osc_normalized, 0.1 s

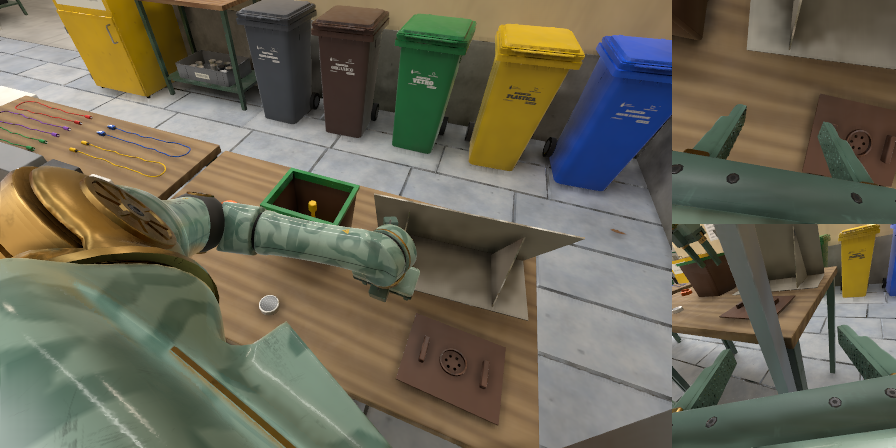R 305 -257 92, 60 79 -15, 80 -60 2, 110. L 397 263 163, 33 14 -93, 40 -92 0, 78. Base. Head 48 47. Camera 77 60 739, 46 51 -73, 75 -66 0

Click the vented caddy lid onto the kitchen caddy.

[0.000, 0.000, 0.000, 0.000, 0.000, 0.000, -1.00, 0.037, -0.132, -0.062, 0.000, 0.000, 0.000, -0.43, 0.000, 0.000, 0.000, 0.000, 0.000]
